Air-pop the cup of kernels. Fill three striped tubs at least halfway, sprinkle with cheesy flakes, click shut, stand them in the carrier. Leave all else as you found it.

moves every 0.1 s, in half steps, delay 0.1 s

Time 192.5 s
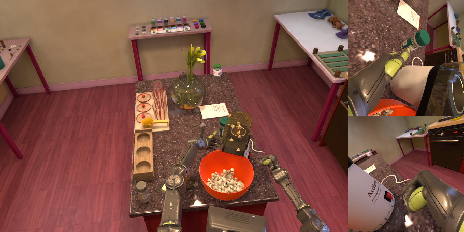C542 R608819506442553562574501568000t521544580i518546624m506544575r490540566l477539560e632794384 L556803525595532501520444419000t565404579i523420605m505416611r487422605l468431592e485772433

hold
hold
hold
hold
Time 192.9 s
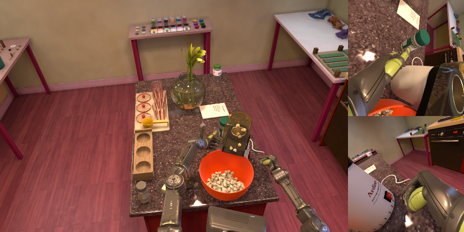C542 R608819506442553562574501568000t521544580i518546624m506544575r490540566l477539560e632794384 L556803525595532501520444419000t565404579i523420605m505416611r487422605l468431592e485772433

hold
hold
hold
hold
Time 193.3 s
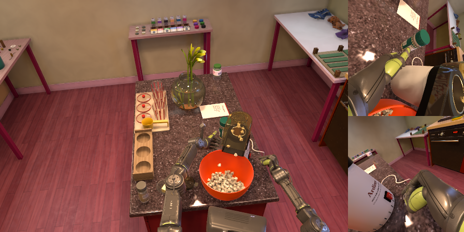C542 R608819506442553562574501568000t521544580i518546624m506544575r490540566l477539560e632794384 L556803525595532501520444419000t565404579i523420605m505416611r487422605l468431592e485772433

hold
hold
hold
hold
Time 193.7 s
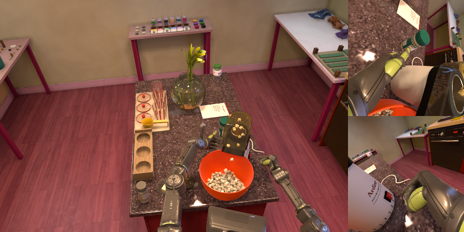C542 R608819506442553562574501568000t521544580i518546624m506544575r490540566l477539560e632794384 L556803525595532501520444419000t565404579i523420605m505416611r487422605l468431592e485772433

hold
hold
hold
hold
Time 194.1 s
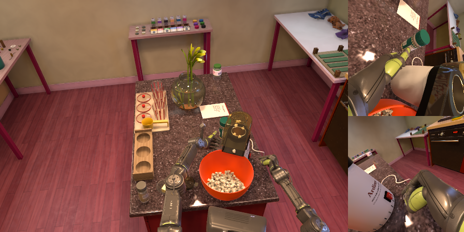C542 R608819506442553562574501568000t521544580i518546624m506544575r490540566l477539560e632794384 L556803525595532501520444419000t565404579i523420605m505416611r487422605l468431592e485772433

hold
hold
hold
hold
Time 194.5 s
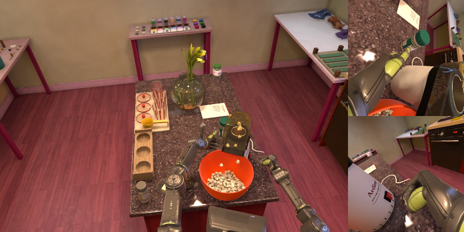C542 R608819506442553562574501568000t521544580i518546624m506544575r490540566l477539560e632794384 L556803525595532501520444419000t565404579i523420605m505416611r487422605l468431592e485772433

hold
hold
hold
hold
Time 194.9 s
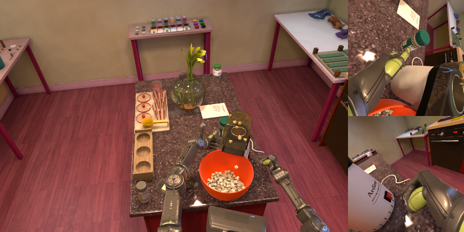C542 R608819506442553562574501568000t521544580i518546624m506544575r490540566l477539560e632794384 L556803525595532501519444419000t565404579i523420605m505416611r487422605l468431592e485772433

hold
hold
hold
hold
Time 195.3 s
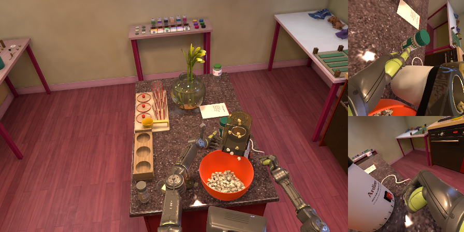C542 R608819506442553562574501568000t521544580i518546624m506544575r490540566l477539560e632794384 L556803525595532501520444419000t565404579i523420605m505416611r487422605l468431592e485772433

hold
hold
hold
hold
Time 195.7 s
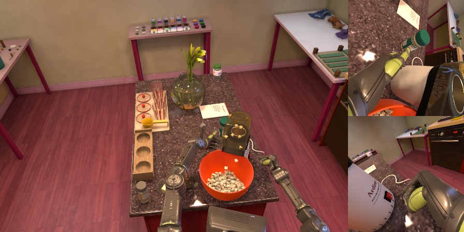C542 R608819506442553562574501568000t521544580i518546624m506544575r490540566l477539560e632794384 L556803525595532501520444419000t565404579i523420605m505416611r487422605l468431592e485772433

hold
hold
hold
hold
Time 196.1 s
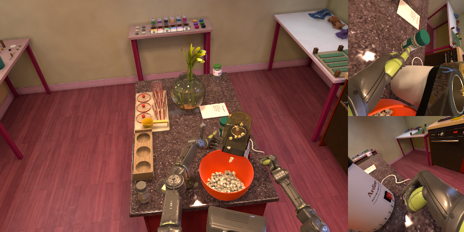C542 R608819506442553562574501568000t521544580i518546624m506544575r490540566l477539560e632794384 L556803525595532501520444419000t565404579i523420605m505416611r487422605l468431592e485772433

hold
hold
hold
hold
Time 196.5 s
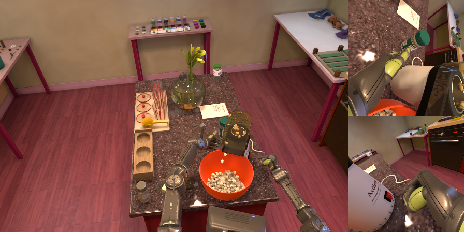C542 R608819506442553562574501568000t521544580i518546624m506544575r490540566l477539560e632794384 L556803525595532501520444419000t565404579i523420605m505416611r487422605l468431592e485772433

hold
hold
hold
hold
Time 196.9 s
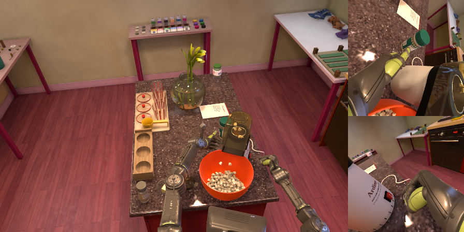C542 R608819506442553562574501568000t521544580i518546624m506544575r490540566l477539560e632794384 L556803525595532501520444419000t565404579i523420605m505416611r487422605l468431592e485772433

hold
hold
hold
hold
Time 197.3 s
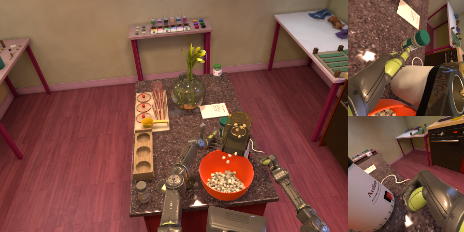C542 R608819506442553562574501568000t521544580i518546624m506544575r490540566l477539560e632794384 L556803525595532501520444419000t565404579i523420605m505416611r487422605l468431592e485772433

hold
hold
hold
hold
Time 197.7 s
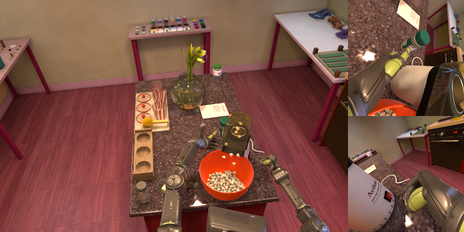C542 R608819506442553562574501568000t521544580i518546624m506544575r490540566l477539560e632794384 L556803525595532501520444419000t565404579i523420605m505416611r487422605l468431592e485772433

hold
hold
hold
hold
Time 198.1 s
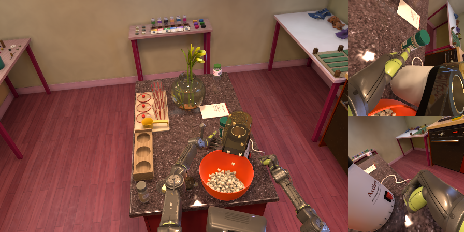C542 R608819506442553562574501568000t521544580i518546624m506544575r490540566l477539560e632794384 L556803525595532501520444419000t565404579i523420605m505416611r487422605l468431592e485772433

hold
hold
hold
hold
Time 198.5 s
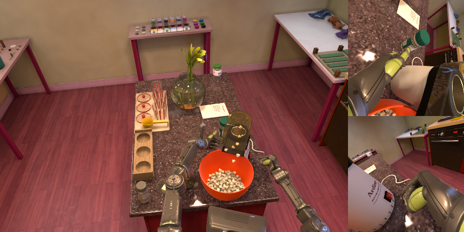C542 R608819506442553562574501568000t521544580i518546624m506544575r490540566l477539560e632794384 L556803525595532501520444419000t565404579i523420605m505416611r487422605l468431592e485772433

hold
hold
hold
hold
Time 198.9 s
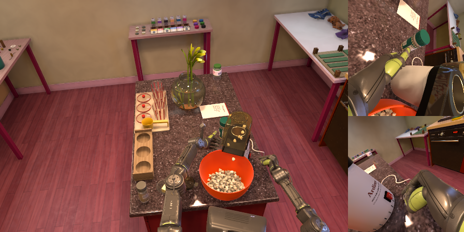C542 R608819506442553562574501568000t521544580i518546624m506544575r490540566l477539560e632794384 L556803525595532501520444419000t565404579i523420605m505416611r487422605l468431592e485772433

hold
hold
hold
hold
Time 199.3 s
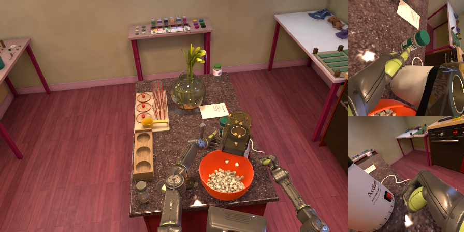C542 R608819506442553562574501568000t521544580i518546624m506544575r490540566l477539560e632794384 L556803525595532501520444419000t565404579i523420605m505416611r487422605l468431592e485772433

hold
hold
hold
hold
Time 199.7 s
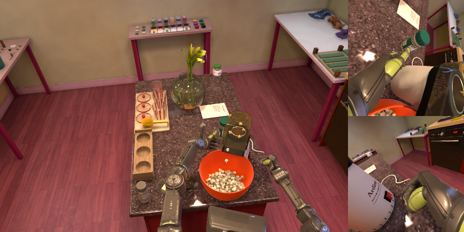C542 R608819506442553562574501568000t521544580i518546624m506544575r490540566l477539560e632794384 L556803525595532501520444419000t565404579i523420605m505416611r487422605l468431592e485772433

hold
hold
hold
hold
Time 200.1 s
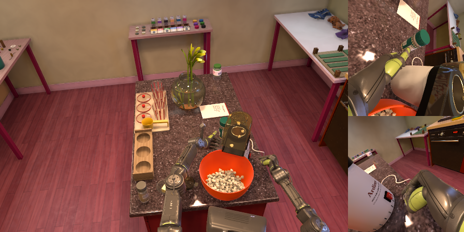C542 R608819506442553562574501568000t521544580i518546624m506544575r490540566l477539560e632794384 L556803525595532501520444419000t565404579i523420605m505416611r487422605l468431592e485772433

hold
hold
hold
hold
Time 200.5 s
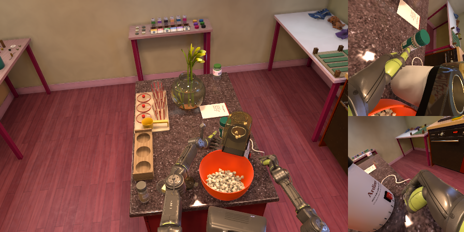C542 R608819506442553562574501568000t521544580i518546624m506544575r490540566l477539560e632794384 L556803525595532501520444419000t565404579i523420605m505416611r487422605l468431592e485772433

hold
hold
hold
hold
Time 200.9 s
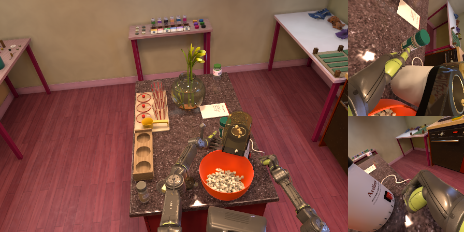C542 R608819506442553562574501568000t521544580i518546624m506544575r490540566l477539560e632794384 L556803525595532501520444419000t565404579i523420605m505416611r487422605l468431592e485772433

hold
hold
hold
hold
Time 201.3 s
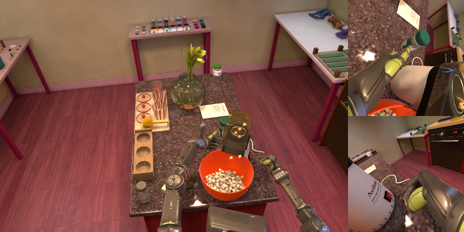C542 R608819506442553562574501568000t521544580i518546624m506544575r490540566l477539560e632794384 L556803525595532501520444419000t565404579i523420605m505416611r487422605l468431592e485772433

hold
hold
hold
hold
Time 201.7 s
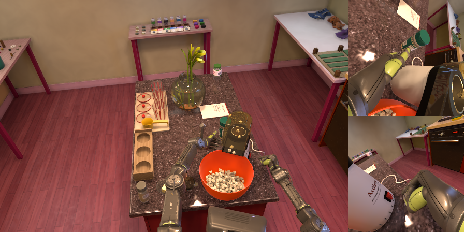C542 R608819506442553562574501568000t521544580i518546624m506544575r490540566l477539560e632794384 L556803525595532501520444419000t565404579i523420605m505416611r487422605l468431592e485772433

hold
hold
hold
hold
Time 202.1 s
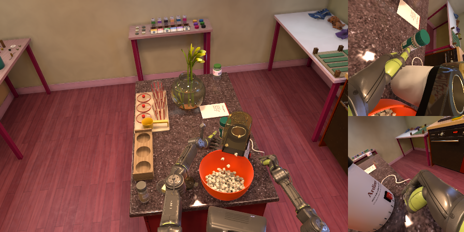C542 R608819506442553562574501568000t521544580i518546624m506544575r490540566l477539560e632794384 L556803525595532501520444419000t565404579i523420605m505416611r487422605l468431592e485772433

hold
hold
hold
hold
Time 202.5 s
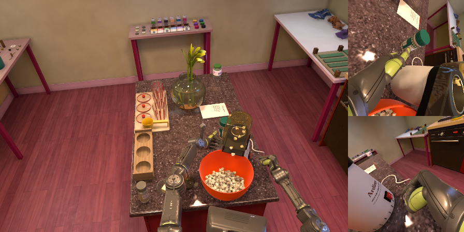C542 R608819506442553562574501568000t521544580i518546624m506544575r490540566l477539560e632794384 L556803525595532501520444419000t565404579i523420605m505416611r487422605l468431592e485772433

hold
hold
hold
hold
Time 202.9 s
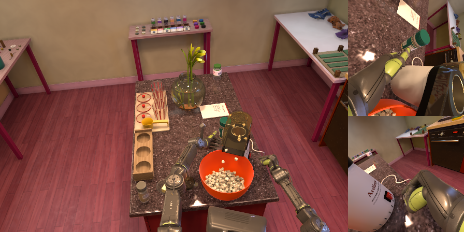C542 R608819506442553562574501568000t521544580i518546624m506544575r490540566l477539560e632794384 L556803525595532501520444419000t565404579i523420605m505416611r487422605l468431592e485772433

hold
hold
hold
hold
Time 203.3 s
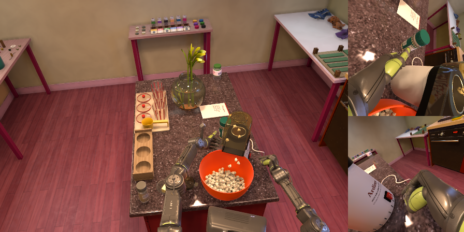C542 R608819506442553562574501568000t521544580i518546624m506544575r490540566l477539560e632794384 L556803525595532501520444419000t565404579i523420605m505416611r487422605l468431592e485772433

hold
hold
hold
hold
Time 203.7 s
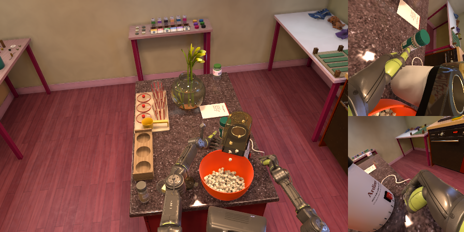C542 R608819506442553562574501568000t521544580i518546624m506544575r490540566l477539560e632794384 L556803525595532501520444419000t565404579i523420605m505416611r487422605l468431592e485772433

hold
hold
hold
hold
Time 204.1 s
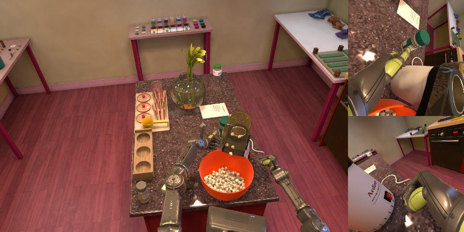C542 R608819506442553562574501568000t521544580i518546624m506544575r490540566l477539560e632794384 L556803525595532501520444419000t565404579i523420605m505416611r487422605l468431592e485772433

hold
hold
hold
hold
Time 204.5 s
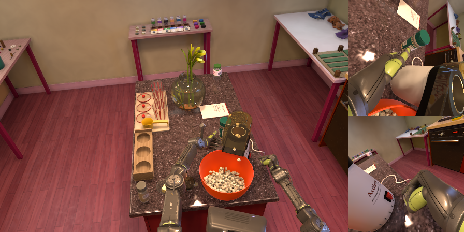C542 R608819506442553562574501568000t521544580i518546624m506544575r490540566l477539560e632794384 L556803525595532501520444419000t565404579i523420605m505416611r487422605l468431592e485772433

hold
hold
hold
hold
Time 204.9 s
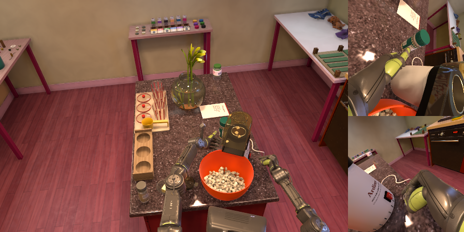C542 R608819506442553562574501568000t521544580i518546624m506544575r490540566l477539560e632794384 L556803525595532501520444419000t565404579i523420605m505416611r487422605l468431592e485772433

hold
hold
hold
hold
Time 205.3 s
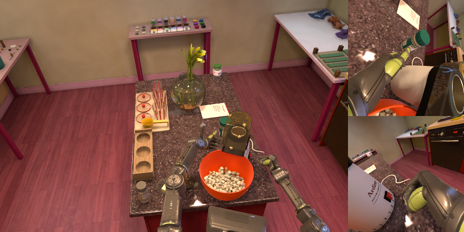C542 R608819506442553562574501568000t521544580i518546624m506544575r490540566l477539560e632794384 L556803525595532501520444419000t565404579i523420605m505416611r487422605l468431592e485772433

hold
hold
hold
hold
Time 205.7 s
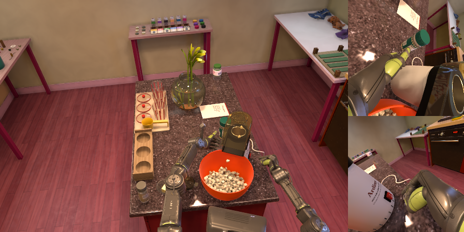C542 R608819506442553562574501568000t521544580i518546624m506544575r490540566l477539560e632794384 L556803525595532501520444419000t565404579i523420605m505416611r487422605l468431592e485772433

hold
hold
hold
hold
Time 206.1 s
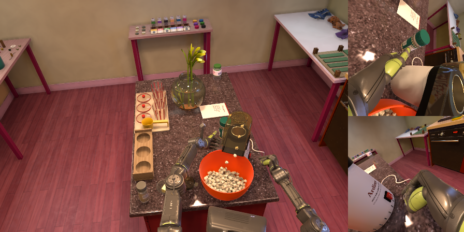C542 R608819506442553562574501568000t521544580i518546624m506544575r490540566l477539560e632794384 L556803525595532501520444419000t565404579i523420605m505416611r487422605l468431592e485772433

hold
hold
hold
hold
